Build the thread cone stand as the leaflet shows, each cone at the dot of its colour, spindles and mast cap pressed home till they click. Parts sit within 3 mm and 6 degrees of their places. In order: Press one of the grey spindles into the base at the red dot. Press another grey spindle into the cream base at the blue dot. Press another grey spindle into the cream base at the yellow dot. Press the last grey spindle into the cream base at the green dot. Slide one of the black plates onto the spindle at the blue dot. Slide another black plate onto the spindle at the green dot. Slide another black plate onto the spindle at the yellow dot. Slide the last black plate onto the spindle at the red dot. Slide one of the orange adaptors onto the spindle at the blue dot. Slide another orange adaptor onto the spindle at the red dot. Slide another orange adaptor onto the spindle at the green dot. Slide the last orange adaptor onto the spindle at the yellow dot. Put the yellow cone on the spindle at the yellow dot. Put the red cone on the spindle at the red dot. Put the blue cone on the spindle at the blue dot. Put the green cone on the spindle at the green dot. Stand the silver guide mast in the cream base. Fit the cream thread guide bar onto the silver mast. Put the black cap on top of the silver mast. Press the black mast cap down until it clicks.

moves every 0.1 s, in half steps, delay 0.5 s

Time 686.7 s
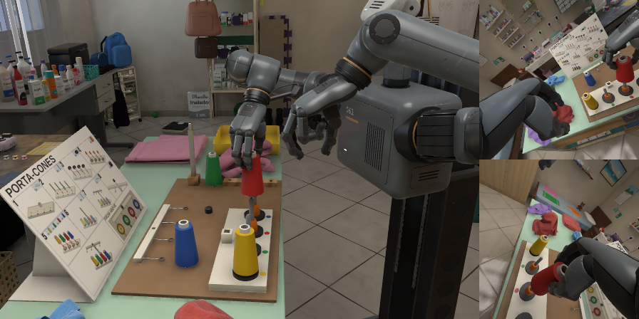C522 R501600493499600498449498414035t517520624i526572625m506571625r487542556e504570602 L529573437500600500600500507034t517479624i526428624m506427625r487460566e628553398

R498504500
R498508500502500502500
R498512500
R500518500
R500528500
R500536500
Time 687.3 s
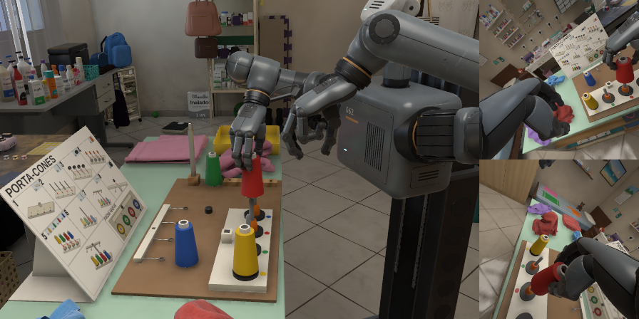C522 R501601493499600498449498414035t517520624i526572625m506571625r487542556e504570602 L529573437500600501600500507034t517479624i526428624m506427625r487460566e628553398

R500548500
R502560500
R502562500
R500558502
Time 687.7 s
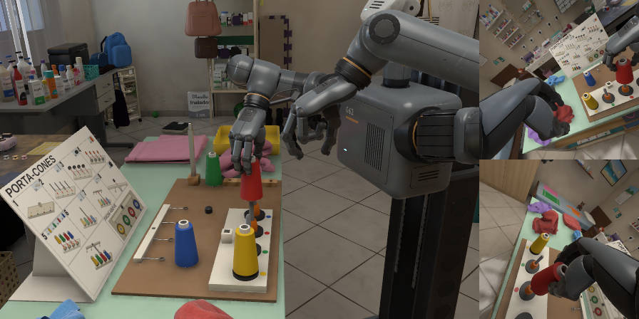C522 R501603493498600499449498414035t517520624i526572625m506571625r487542556e504571602 L529573437500600501600500507034t517479624i526428624m506427625r487460566e628553398

R500546500
R502534500
R502520500
R500510500
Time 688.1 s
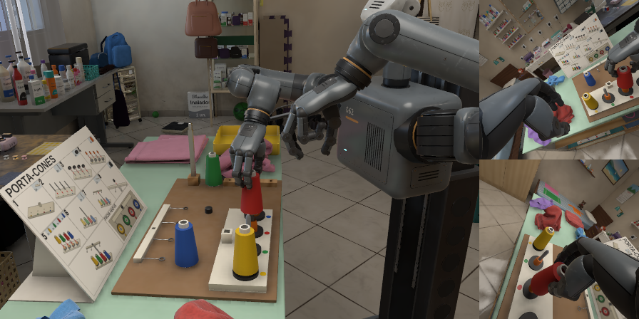C522 R501614493498600499449498414035t517520624i526572625m506571625r487542556e504575603 L529573437500600501600500507034t517479624i526428624m506427625r487460566e628553398

hold
hold
Rt501515497i499492498m500493498r500501500
Rt500505499i500497499m500498499r500501500
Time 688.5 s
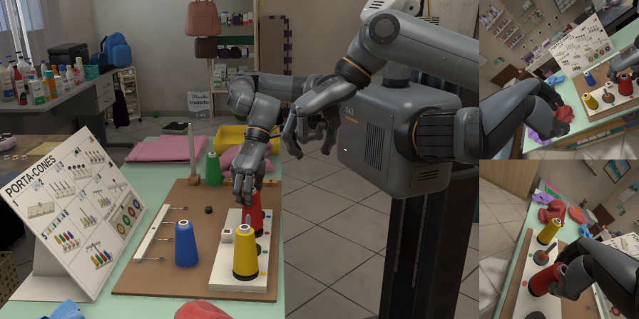C522 R501625493498600499449498414035t517520624i526572625m506571625r487542556e504579603 L529573437500600501600500507034t517479624i526428624m506427625r487460566e628553398

Rt500499500i500501500m500501500r500499500
Rt500499500m500501500r500499500
Rt500499500i500502500m500502500
R500494500t500498500i500503500m500502500
R500474500t500495500i501506500m500507500r500500502
R498452498500502500500t500492500i501509500m500510500r500499505
R485436492500510500500m500508500r500499507
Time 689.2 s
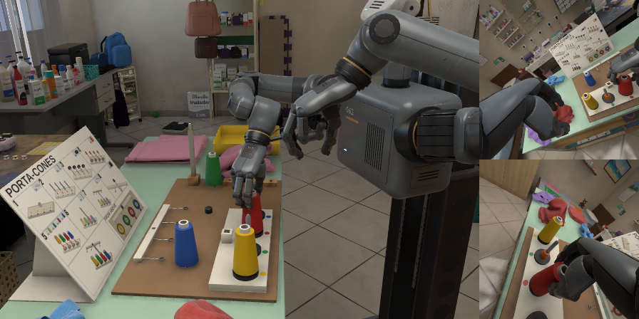C522 R501626493498600499449498414038t516518624i526573625m506573625r487542556e504580603 L529573437500600501600500507034t517479624i526428624m506427625r487460566e628553398

R468434481500520500500t500497500r500499506
R447452466500528500500r500499505
R426478454500532500500
R418502451500534500500r500500502
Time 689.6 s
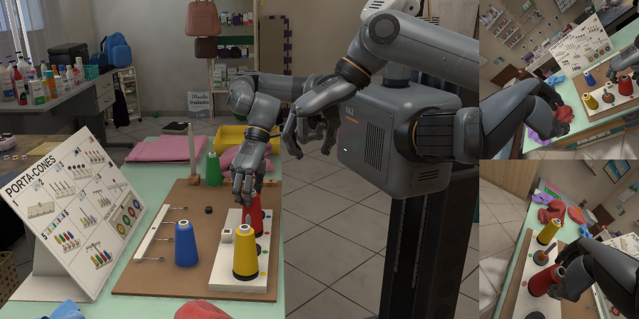C522 R501622493498600499448498414047t516514624i526578625m506578625r487542557e504579603 L529573437500600501600500507034t517479624i526428624m506427625r487460566e628553398

R416514451500538500500
R417522449500538502500
R417526449498536502500
R420528451498532502500
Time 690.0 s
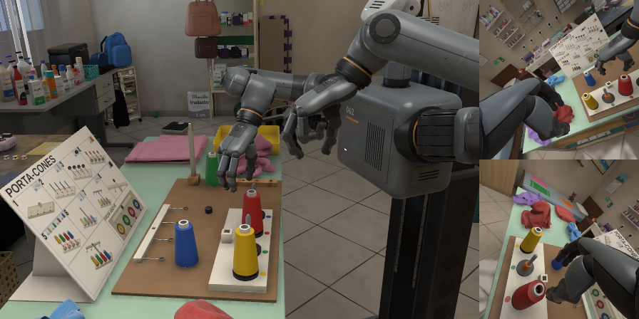C522 R490610486498600499433498426057t516510624i527583625m506584625r487540566e499574593 L529573437500600500600500508034t517479624i526428624m506427625r487460566e628553398

R431530459500526502500
R455532475500514502500
R479530489500506502500
R494522499
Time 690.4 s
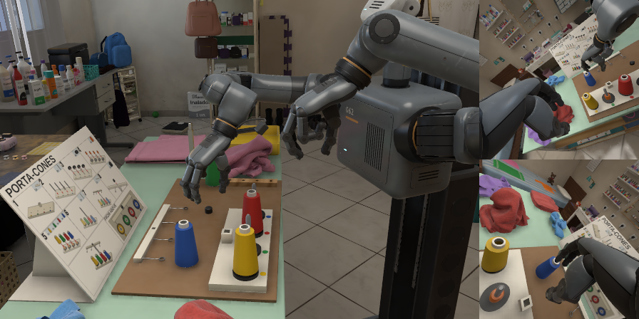C522 R474614477499600499417499444057t516510624i527583625m506584625r487540566e495575582 L529573437500600500600500508034t517479624i526428624m506427625r487460566e628553398

R498510502
R500504500
hold
hold
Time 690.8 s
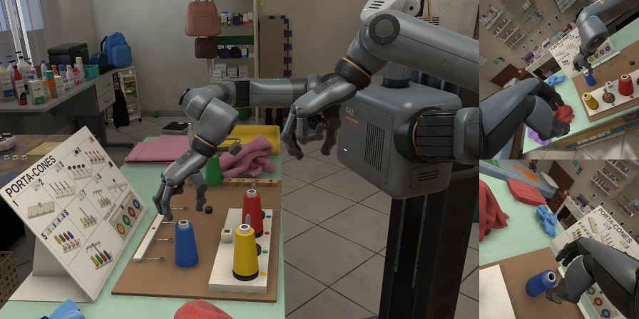C522 R462620469499600500409499458057t516510624i527583625m506584625r487540566e493577570 L529573437500600501600500508034t517479624i526428624m506427625r487460566e628553398

hold
R500512500t501503500i500497500m500497500
R500524500t501505500i499495500m500495500
R500534500m500495500
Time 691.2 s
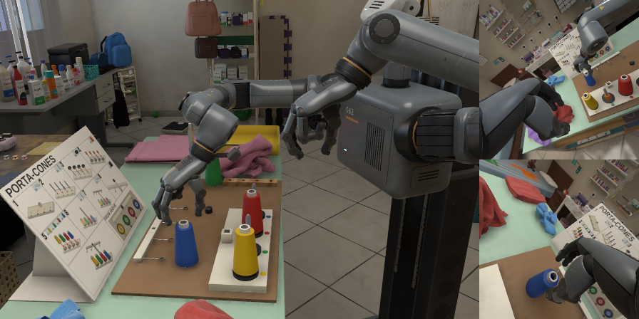C522 R461622469498600499409498459057t516510624i527583625m506584625r487540566e493578569 L529573437500600501600500507034t517479624i526428624m506427625r487460566e628553398

R500538502t500504500i500495500m500495500
R500536502t500504500i500495500m500495500
R502526500t500504500i500495500m500495500
R502514500t500504500i500495500m500495500
Rt500504500i500495500m500495500
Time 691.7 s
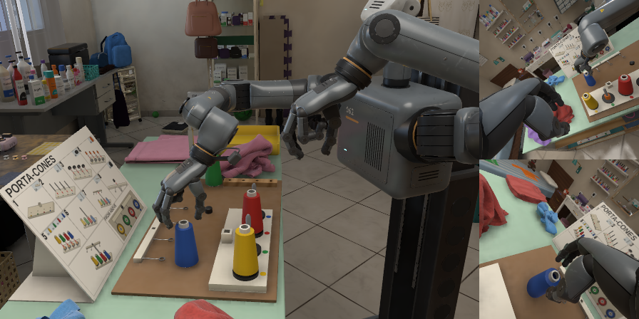C522 R461626469498600499409498459050t517513624i527580625m506580625r487540566e493580569 L529573437500600501600500507034t517479624i526428624m506427625r487460566e628553398

Rt500499500i500501500m500498500
R500500500t500507499i500498500m500497499r500500499
Rt501515497i500494499m500495498r500500497
Rt501518496i499492498m500493497
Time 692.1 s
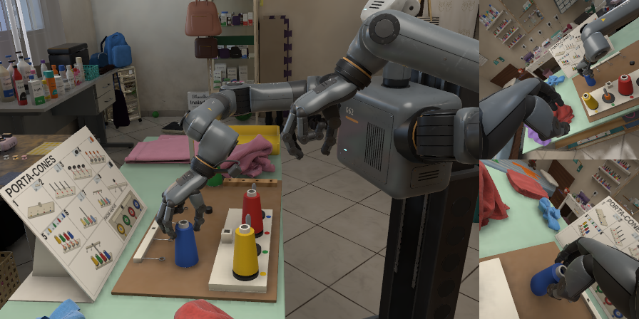C522 R461633469498600499409498459040t517518624i526574625m506574625r487540566e493582569 L529573437500600501600500507034t517479624i526428624m506427625r487460566e628553398

Rt501513498i500494499m500494498r500500497
Rt501514498i499492499m500492498r500500497
Rr500500497
Rt502515497r500500497
Rt502516497r500500497
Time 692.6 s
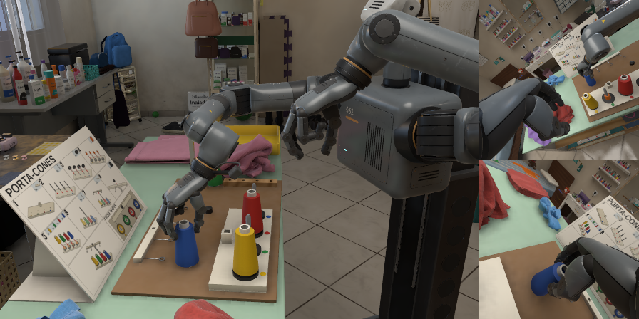C522 R461633469498600499409498459036t517519623i526572625m506572625r487540565e493583569 L529573437500600501600500507034t517479624i526428624m506427625r487460566e628553398

hold
R500496500t502517497i499492498m500492498r500501498
R500474500
R500446500t502518496i499491498r500501499
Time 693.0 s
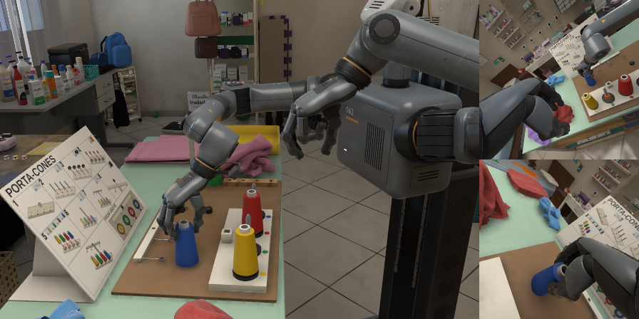C522 R461633469498600499409498459035t517520624i526571625m506571624r487540560e493582569 L529573437500600501600500507034t517479624i526428624m506427625r487460566e628553398

R502420502500498500500t502519496m500491497r500501499
R505402505500496500500t502520496i499490498m500490497r500501499
R519402521500488500500r500501499
R535414538500480500500
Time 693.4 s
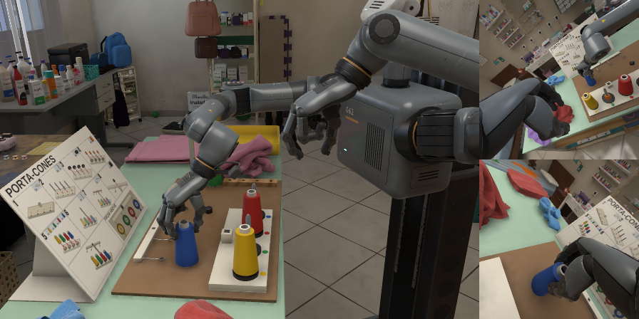C522 R461632469498600500409498459035t517520624i526572625m506571625r487541558e493582569 L529573437500600501600500507034t517479624i526428624m506427625r487460566e628553398

R550432556500476500500
R562450568500474500500
R569464575500472498500e526498585
R573472576500470498500
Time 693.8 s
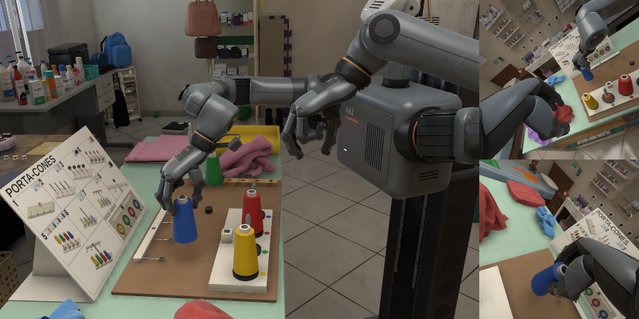C522 R463612471498600499411498455035t517520624i526572625m506571625r486542556e493573572 L529573437500600501600500507034t517479624i526428624m506427625r487460566e628553398

R573478578500468498500
R573478578502468498500
R575480578502470498500
R573486578500474498500
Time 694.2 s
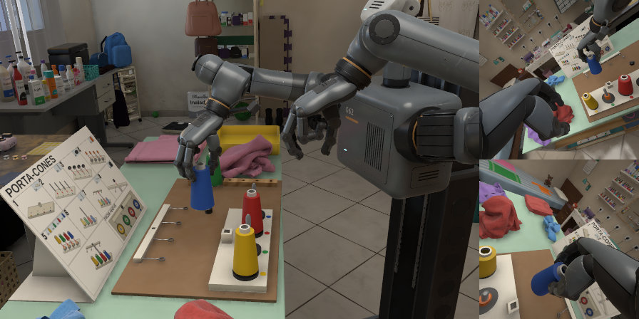C522 R476599485498600498421497438035t517520624i526572625m506571625r486543556e498570588 L529573437500600501600500507034t517479624i526428624m506427625r487460566e628553398

R566498571500478498500
R556510559500484498500
R533526535500490498500
R514536514500494498500
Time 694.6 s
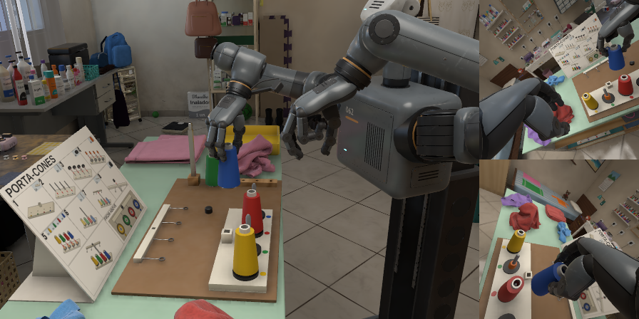C522 R489595499498600498436497423035t517520624i526572625m506571625r486543556e505569603 L529573437500600501600500507034t517479624i526428624m506427625r487460566e628553398

R504528503
R500514500
hold
hold
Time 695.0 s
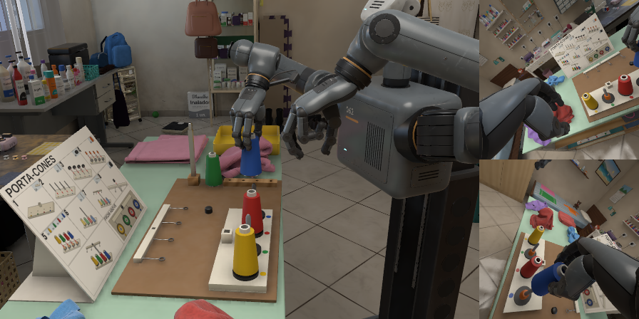C522 R503595513497600498447497415035t517520624i526572625m506571625r486543556e522565621 L529573437500600501600500507034t517479624i526428624m506427625r487460566e628553398

hold
hold
hold
R500504500
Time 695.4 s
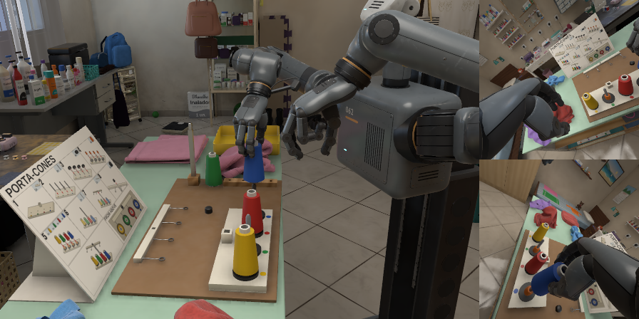C522 R503600514498600498449497414035t517520624i526572625m506571625r486543556e526564623 L529573437500600501600500507034t517479624i526428624m506427625r487460566e628553398

R500508500
R502514500
R502518502
R500528502
R500538500
R500550498
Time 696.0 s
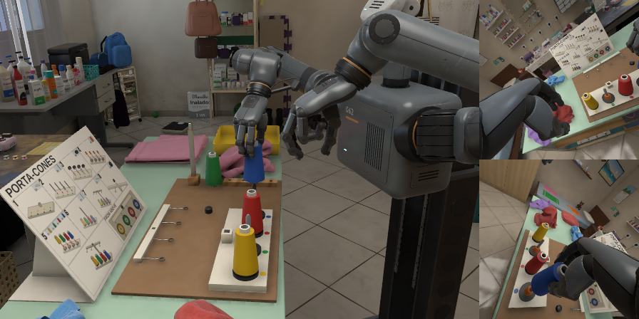C522 R503601514498600498449497414035t517520624i526572625m506571625r486543556e526565623 L529573437500600501600500507034t517479624i526428624m506427625r487460566e628553398

R500558500
R502560500
R502558500
R500548500
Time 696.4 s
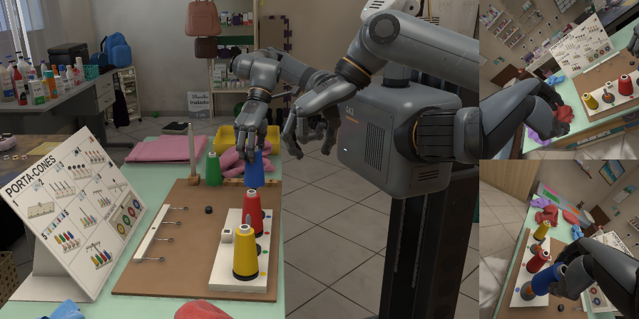C522 R503605514498600498449498414035t517520624i526572625m506571625r486543556e527565624 L529573437500600501600500507034t517479624i526428624m506427625r487460566e628553398

R500534500
R500518500
R502510500
hold
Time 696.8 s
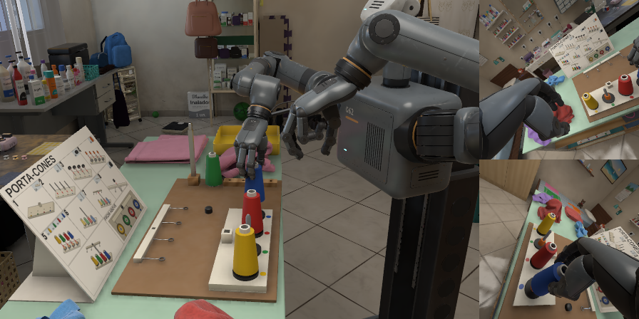C522 R503619514498600498449498414035t517520624i526572625m506571625r486543556e526570624 L529573437500600501600500507034t517479624i526428624m506427625r487460566e628553398

hold
hold
Rt501515497i499492499m500493498
Rt500505499i500497499m500497499
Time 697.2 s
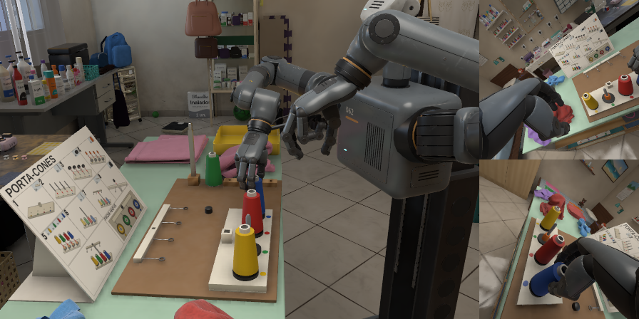C522 R503626514498600498449498414035t517520624i526572625m506571625r486543556e525572624 L529573437500600501600500507034t517479624i526428624m506427625r487460566e628553398

Rt500499500i500501500m500501500
Rt500499500i500501500m500501500
Rt500499500i500502500m500502500
R500496502t500498500i500502500m500502500
R500474502t500495500i501506500m500506500r500499502
R498452502500504500500t500491500i501510500m500510500r500499505
R495438509500518500500t500493500i501508500r500498506
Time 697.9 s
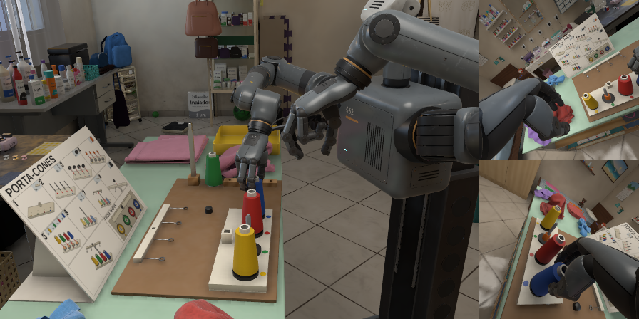C522 R503626514498600498449498414038t516518624i526573625m506573625r486543556e525572624 L529573437500600501600500507034t517479624i526428624m506427625r487460566e628553398

R491436519500530500500m500504500r500498506
R485446532500536500500t501499500i500501500r500499505
R480462541500538498500r500500504
R477476545500538500500
